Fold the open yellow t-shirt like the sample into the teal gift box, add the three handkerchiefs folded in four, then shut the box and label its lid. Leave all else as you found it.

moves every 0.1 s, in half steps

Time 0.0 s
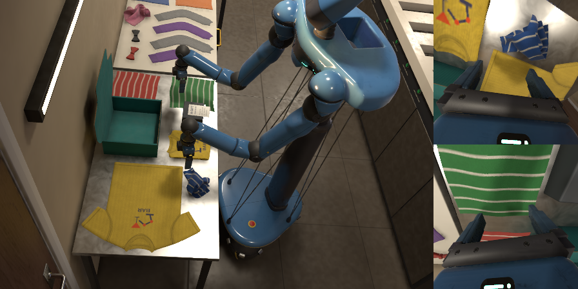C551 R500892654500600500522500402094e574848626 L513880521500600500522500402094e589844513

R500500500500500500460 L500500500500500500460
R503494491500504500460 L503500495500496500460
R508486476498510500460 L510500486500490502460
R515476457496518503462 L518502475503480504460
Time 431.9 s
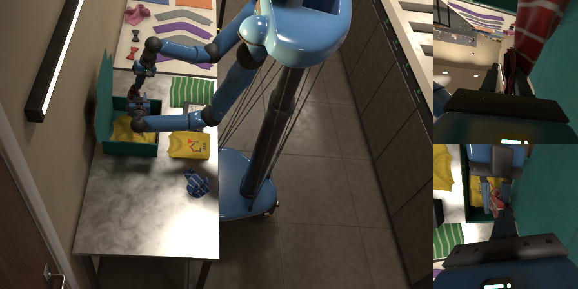C551 R450838588470594483411466470002e535811630 L453851590492521597400500491027e537830547

hold
L500498502500500500492
hold
L502500500500500500492
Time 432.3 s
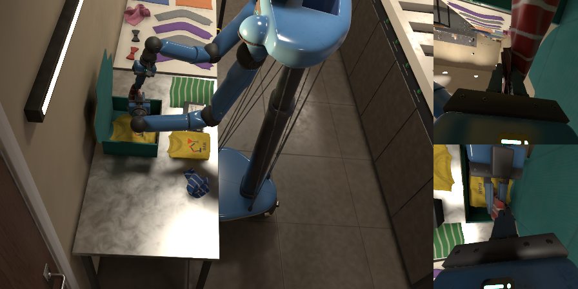C551 R450838588470594483411466470002e535811630 L453851591492521597400500491012e537830547

hold
L500500500500500500496
hold
hold
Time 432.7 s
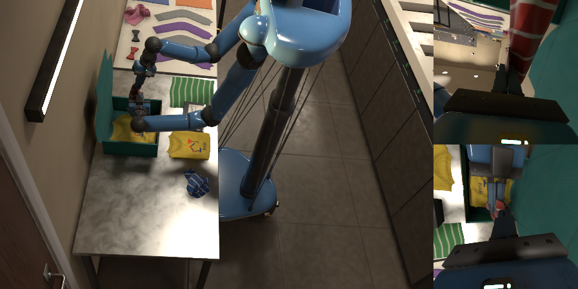C551 R450838588470594483411466470002e535811630 L453851591492521597400500491007e537830547

hold
L502498500500500500497
hold
L500500500
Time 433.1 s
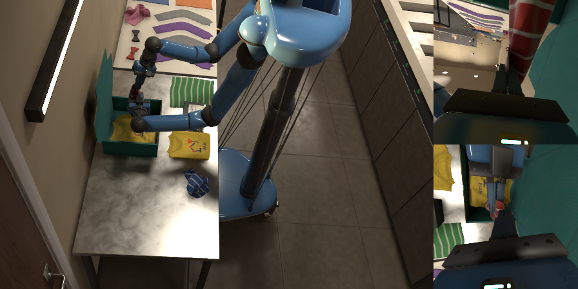C551 R450838588470594483411466470002e535811630 L454851591492521597400500491007e537830547

hold
hold
hold
L500500502
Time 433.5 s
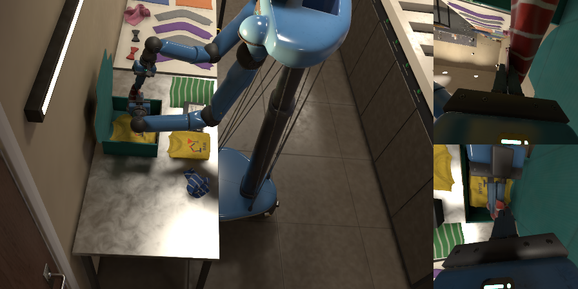C551 R450838588470594483411466470002e535811630 L453851591492521597400500491007e537830547

hold
hold
L498498500
hold
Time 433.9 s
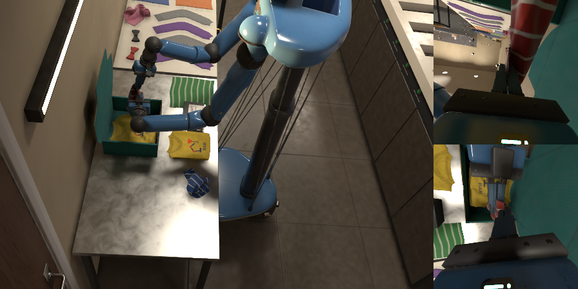C551 R450838588470594483411466470002e535811630 L453851591492521597400500491007e537830547

hold
hold
hold
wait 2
R502498502494498501500 L502498500494500501500
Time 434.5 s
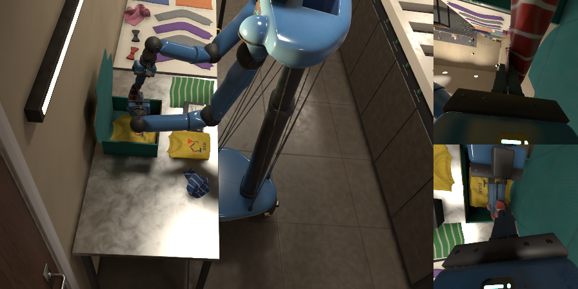C551 R450837588470594482411466470002e535811630 L453851591492521597400500491007e536830547

R503494506488498502500 L502498500486498502500
R504494512480498503500 L502496500480498503500
R504492514475498506500 L500494500477498506500
R504492514473496506500 L500494500473496506500
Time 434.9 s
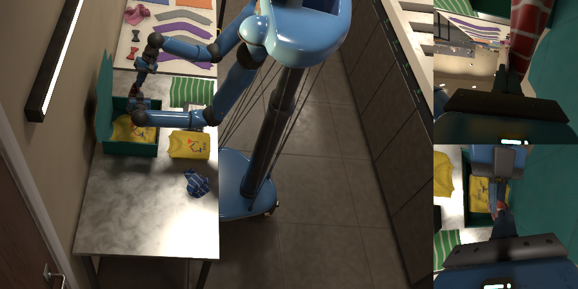C551 R451836590468589467413459474002e538815635 L453850591489536593401496490007e538831547

R502492512472496504500 L502494500472496504500
R502496512472498504500 L502494500474496504500
R504498512472498504500 L500494500474498504500
R504496512473496506500 L502494500473498506500
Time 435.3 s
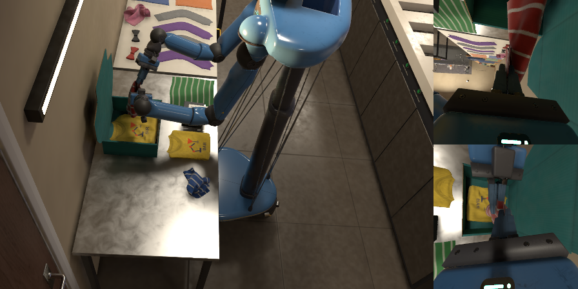C551 R452835593466579449415451481002e542819642 L453849591485554583401490489007e540831549

R504496512473496506500 L502494500473496506500
R504496512472496504500 L502494498472496504500
R502496512472498504500 L502494500472498504500
R502500512472498504500 L500494500474498504500
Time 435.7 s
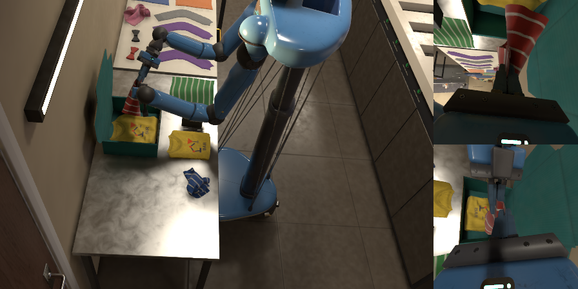C551 R452835596465565433417445490002e546823648 L454848590481569569402484489007e541832551

R502500512473496506500 L500496498474496504500
R504500512473496506500 L500494498473496506500
R504500510472496504500 L502494500473496506500
R504502510472496504500 L502494500472498504500
